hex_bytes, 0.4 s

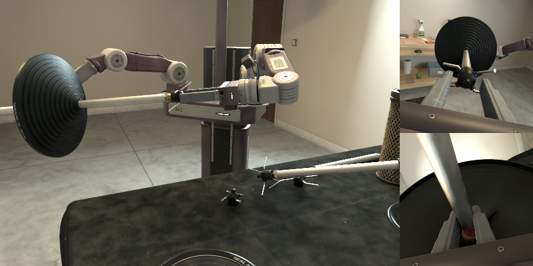R -439 229 922, 37 -4 -93, 13 99 1, 22. L -35 179 845, -97 12 21, 21 3 98, 47. Camera 465, 0 32 95, 100 0 0

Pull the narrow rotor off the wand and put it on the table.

8038007FB800800800FFF80180A929800800800929
